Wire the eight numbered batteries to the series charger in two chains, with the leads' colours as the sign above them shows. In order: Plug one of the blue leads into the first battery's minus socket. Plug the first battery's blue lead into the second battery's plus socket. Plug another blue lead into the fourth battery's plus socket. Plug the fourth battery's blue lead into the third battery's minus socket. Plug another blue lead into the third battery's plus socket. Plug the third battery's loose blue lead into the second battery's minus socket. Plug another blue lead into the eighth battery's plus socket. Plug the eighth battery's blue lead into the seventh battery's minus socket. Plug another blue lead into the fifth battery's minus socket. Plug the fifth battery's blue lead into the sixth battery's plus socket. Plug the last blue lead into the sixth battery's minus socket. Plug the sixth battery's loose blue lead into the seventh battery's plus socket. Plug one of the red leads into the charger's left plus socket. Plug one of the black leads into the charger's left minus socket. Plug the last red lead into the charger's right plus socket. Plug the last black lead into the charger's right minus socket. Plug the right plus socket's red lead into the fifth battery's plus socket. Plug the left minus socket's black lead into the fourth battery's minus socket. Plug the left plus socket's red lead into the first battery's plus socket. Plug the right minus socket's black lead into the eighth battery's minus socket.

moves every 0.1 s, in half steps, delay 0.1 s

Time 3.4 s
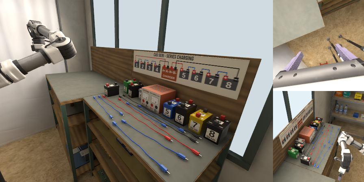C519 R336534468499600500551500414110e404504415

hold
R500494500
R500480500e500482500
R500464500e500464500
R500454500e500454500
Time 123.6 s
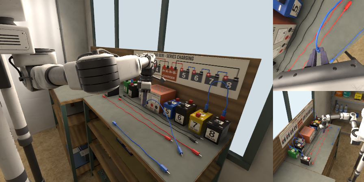C519 R510572409500600500498500400013e473514325

R545480512502476470500
R545480512502474472500
R548480513504474472500
R548482515507476473500
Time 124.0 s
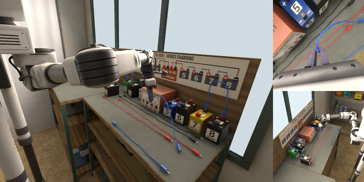C519 R519568412520598503516500401013e472511326

R548482515507476473500
R548484515509476472500e492506486
R548484515509474472500e491508484
R546486516511474472500e493520483
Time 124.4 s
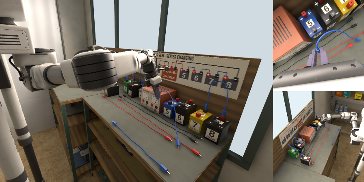C519 R529565415537592513533500406013e471512324

R549488517513474473500e492526481
R549492517514476475500
R549494519514476475500
R547498520514476475500
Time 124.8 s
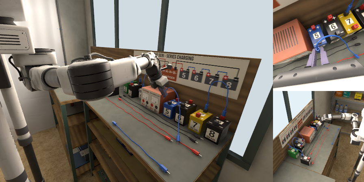C519 R539562418549582529550500413013e470517320

R542504517514478477500
R531508512512482484500
R519508509509488489500
hold
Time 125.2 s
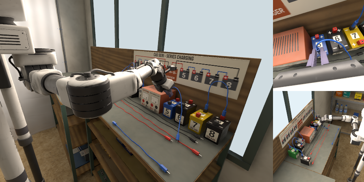C519 R547563421555572543562500422013e469526318

hold
hold
hold
hold
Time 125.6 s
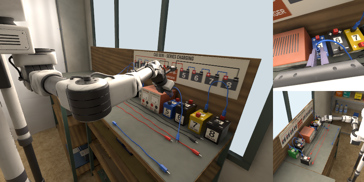C519 R548564422555570545563500422013e469528317

R502508499
R502516499
R502520499e500502500
R500518500e500502500
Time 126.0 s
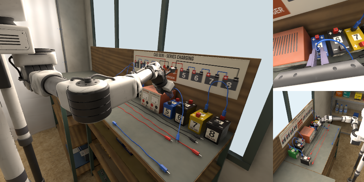C519 R548566422555570545563500422013e469529317

R500518500499500502500
R498518501
hold
hold
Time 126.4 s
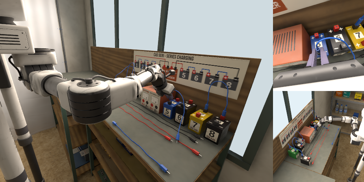C519 R548569422555571544563500422013e469530318

R500506500
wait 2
R501512502
R502520501
R503524503
